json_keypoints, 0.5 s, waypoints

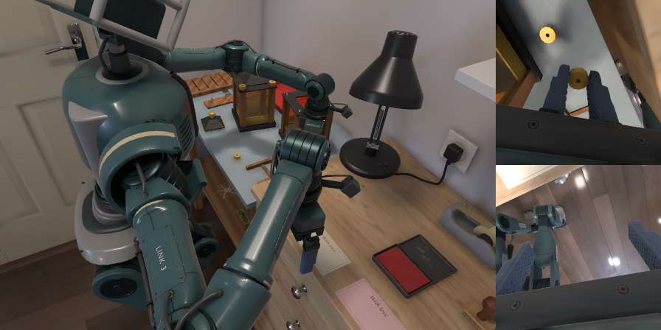R 269 -349 1032, 0 -1 -100, 0 -100 1, 110. L 512 62 873, -1 0 -100, -54 -84 1, 22. Base. Camera 64 -730 1597, 22 71 -67, 95 -30 0
{"right": {"points": [269.7, -348.0, 1152.5, 269.0, -283.7, 1032.1, 269.2, -413.7, 1032.8]}, "left": {"points": [512.5, 62.1, 992.8, 500.2, 44.1, 873.0, 522.9, 79.4, 872.7]}, "base": [0.0, 0.0, 0.000]}

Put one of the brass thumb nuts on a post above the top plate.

{"right": {"points": [269.7, -348.0, 1153.0, 269.1, -283.6, 1032.6, 269.3, -413.6, 1033.3]}, "left": {"points": [513.4, 117.5, 1098.1, 510.7, 100.3, 978.1, 514.9, 134.1, 978.0]}}
